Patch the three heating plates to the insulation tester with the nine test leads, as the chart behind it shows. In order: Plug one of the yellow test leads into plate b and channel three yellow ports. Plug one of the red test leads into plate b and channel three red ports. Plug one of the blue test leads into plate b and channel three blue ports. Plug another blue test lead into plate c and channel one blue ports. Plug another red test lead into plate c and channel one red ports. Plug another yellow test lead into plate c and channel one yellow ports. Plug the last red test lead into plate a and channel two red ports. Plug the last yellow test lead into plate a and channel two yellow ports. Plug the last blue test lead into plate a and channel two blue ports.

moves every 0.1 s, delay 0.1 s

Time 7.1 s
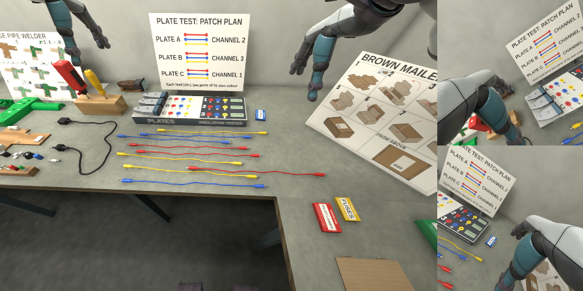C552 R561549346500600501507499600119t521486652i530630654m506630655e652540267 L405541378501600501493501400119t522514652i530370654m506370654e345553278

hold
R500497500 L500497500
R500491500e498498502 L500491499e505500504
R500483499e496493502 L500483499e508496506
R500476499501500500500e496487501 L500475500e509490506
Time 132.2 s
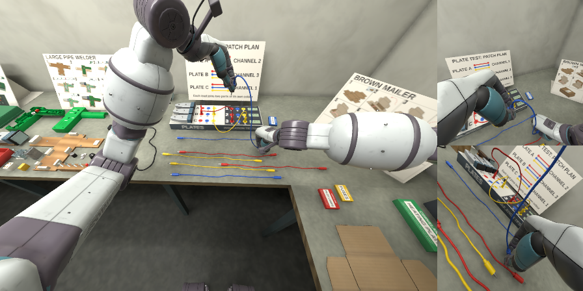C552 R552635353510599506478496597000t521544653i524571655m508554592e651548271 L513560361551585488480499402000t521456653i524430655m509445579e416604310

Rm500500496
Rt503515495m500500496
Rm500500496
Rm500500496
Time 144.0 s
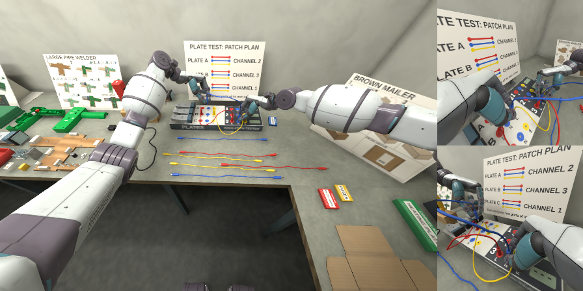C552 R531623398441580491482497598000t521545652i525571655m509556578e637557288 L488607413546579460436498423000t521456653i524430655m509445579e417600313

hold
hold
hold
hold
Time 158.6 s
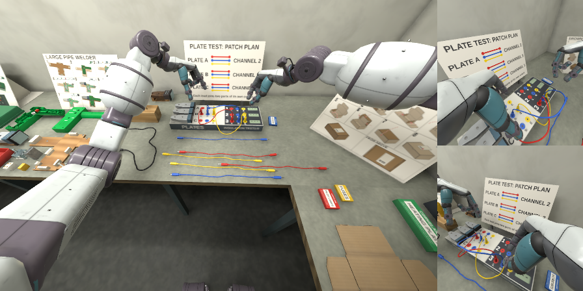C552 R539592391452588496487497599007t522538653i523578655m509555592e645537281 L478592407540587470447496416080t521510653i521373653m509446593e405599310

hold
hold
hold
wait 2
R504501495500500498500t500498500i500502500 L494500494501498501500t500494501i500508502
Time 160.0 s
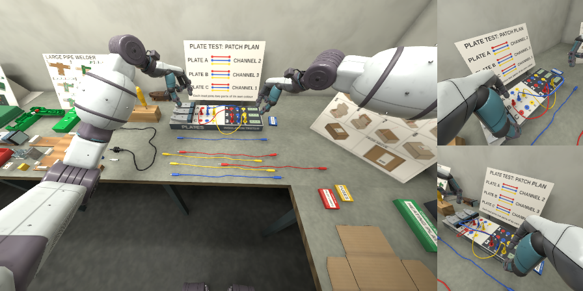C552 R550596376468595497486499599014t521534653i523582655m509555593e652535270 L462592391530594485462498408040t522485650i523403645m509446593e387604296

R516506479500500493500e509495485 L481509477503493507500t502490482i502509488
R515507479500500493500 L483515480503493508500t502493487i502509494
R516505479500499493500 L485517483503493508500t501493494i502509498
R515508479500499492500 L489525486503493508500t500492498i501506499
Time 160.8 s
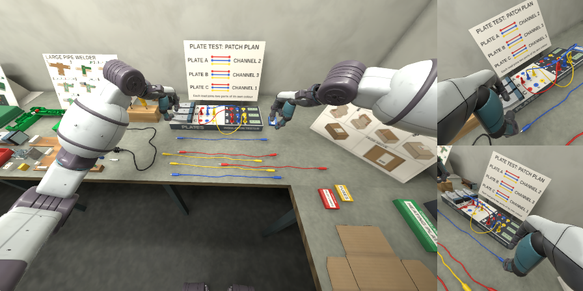C552 R564602359487599498485500599014t521534653i523582655m509555593e660535257 L452611381512599499481501402013t524467633i526419635m509446593e375611279

R515506480500499493500 L496531493503494507500t500498500
R514506481500500493500e506498486 L495531493504494507500t500500499i500502500
R513506481500500493500e505496488 L495530493504494507500t501497498i501505498m500500497
R511505483500500494500 L496527493503494506500t500501500i500499500m499500500
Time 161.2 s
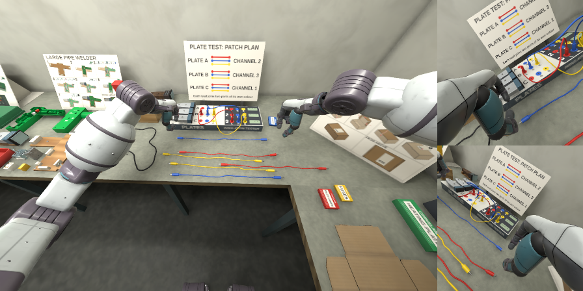C552 R569604352495600498485501599014t521534653i523582655m509555593e662535251 L449622379504600504488505401011t524465632i526422635m509446592e374615272

R511506485500500495500 L497525494502495505500t500499501
R508501489500499496500 L498516497502496504500
R507503491499499497500 L498515497502497504500i500499500
R504502495499500498500 L499509498
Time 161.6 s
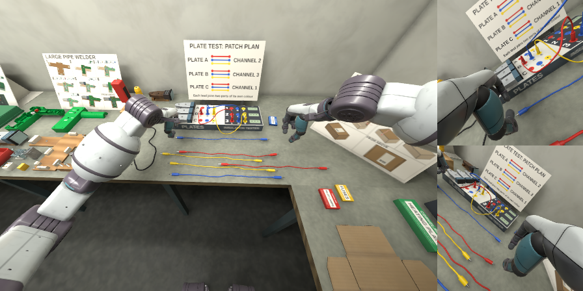C552 R572605347501600498484502599014t521534653i523582655m509555593e663534247 L448629377498600507494507400011t524464633i526419635m508446593e374618268

hold
hold
L500501500
hold
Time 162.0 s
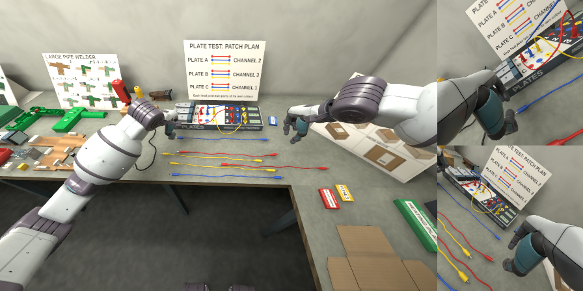C552 R573605346502600497485503599014t521534653i523582655m509555593e664534246 L448630377497600508494507400011t524464633i526419635m508446593e374618267

hold
L504510500
L508520500
L510527500
R500500500 L507525501e506506493
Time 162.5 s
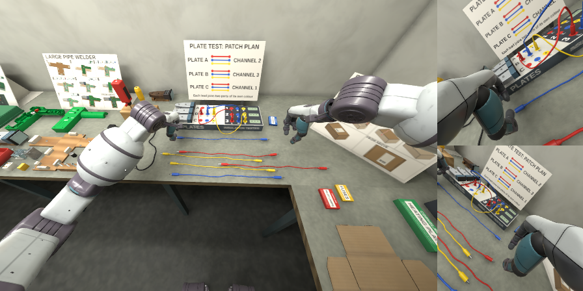C552 R573605346502600497485503599014t521534653i523582655m509555593e664534247 L450635377497600507494507400011t524464633i526419635m508446593e376621266

L504521501e503503494
L501515500
L500510499
hold
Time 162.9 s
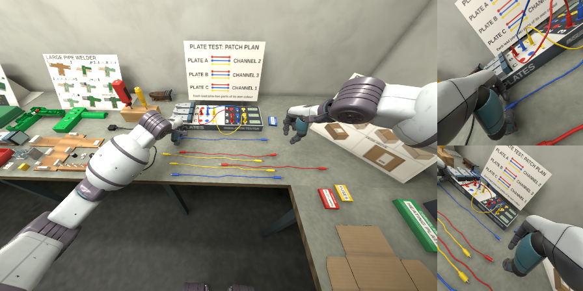C552 R573606346502600497485503599014t521534653i523582655m509555593e663534247 L452643377497600508494508401011t524464632i526419635m508446593e377623264

hold
hold
Lt500500501
Lt500497501i500503500
Lt500496501i500505500
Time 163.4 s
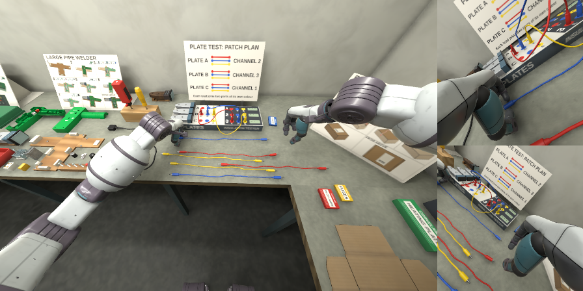C552 R573606346502600497485503599014t521534653i523582655m509555593e663534247 L451643377497600508494507400009t524463632i526421635m508446593e377623264

hold
Li500505500
Li500505501
Lt500498501
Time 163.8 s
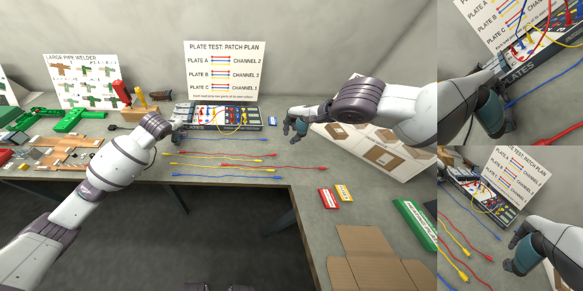C552 R573606346502600497485503599014t521534653i523582655m509555593e663534247 L451643377497600508494507400004t524460633i527426635m508446593e377623265

Lt500497500i501505500
L500504500t500496500i501505500
Lt500496500i500505500
Lt501499500i500501500
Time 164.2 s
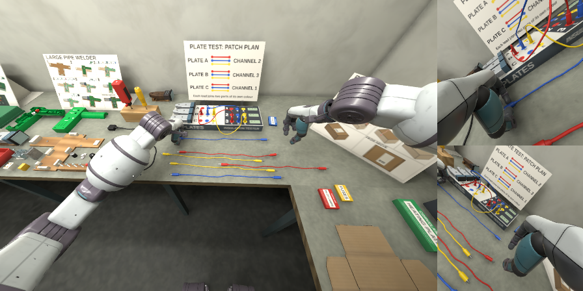C552 R573606346502600497485503599014t521534653i523582655m509555593e663534247 L451643377497600508494508400000t524458633i527430635m508446593e377623265

Lt501494497i501506497m501500497
Lt502489495i502510494m501501496
Lt502488495i502511494m500500496
Lt502488495i502512494m500500496
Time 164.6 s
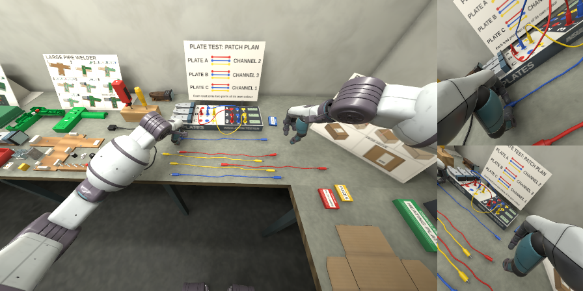C552 R573606346502600497485503599014t521534653i523582655m509555593e663534247 L451643377497600508494508400000t524456632i527431634m509446589e377623264

Lm500500496
Lm500500496
Lm500500496
L500500500
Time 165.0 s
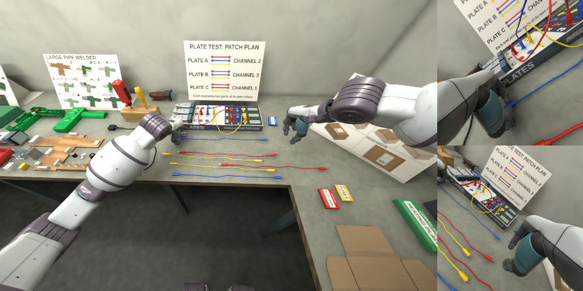C552 R573606346502600497485503599014t521534653i523582655m509555593e663534247 L451643377497600508494508400000t524456632i527431634m509446584e377623264

L500487500m500500496
L502470500
L509455500
L518451499m500498498
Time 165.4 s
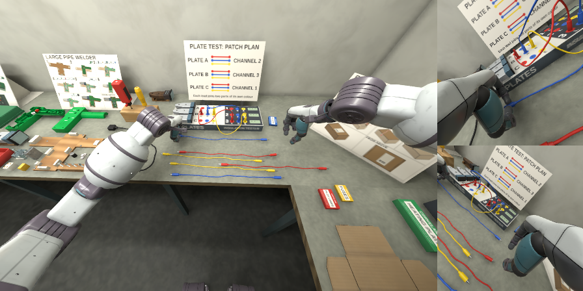C552 R573606346502600497485503599014t521534653i523582655m509555593e664534247 L453633377497600508494508400000t524456632i527431635m509446580e378621268

L528451500
L534452500e524491539
L537454500e527489541
L537453500
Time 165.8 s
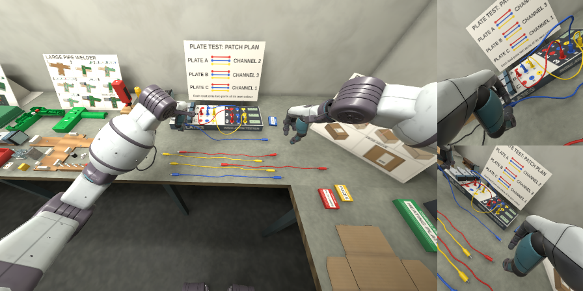C552 R573606346502600497485503599014t521534653i523582655m509555593e663534247 L467612376497600508494508400000t524456632i527431635m509444579e386618282

L537453500
L537453500
L537453500
L537453500
